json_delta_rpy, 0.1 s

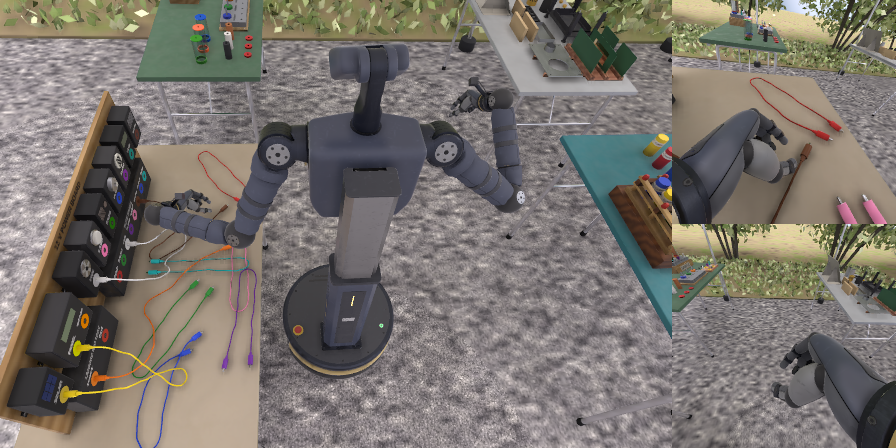R 407 -398 1117, 19 50 -85, 94 -34 0, 13, tips 15 27 124, 16 67 126, 6 43 74, -10 40 66, -22 39 60. L 221 516 826, 12 -70 -71, -99 -16 0, 14, tips 15 -27 124, 15 -67 126, 6 -43 74, -10 -40 66, -21 -39 60. Base. Camera -716 177 2057, 56 -9 -82, -8 -100 6

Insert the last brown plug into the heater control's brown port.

{"right": {"grip": 0.13}, "left": {"rotation": {"roll": 0.0, "pitch": 0.0, "yaw": 0.5}}}
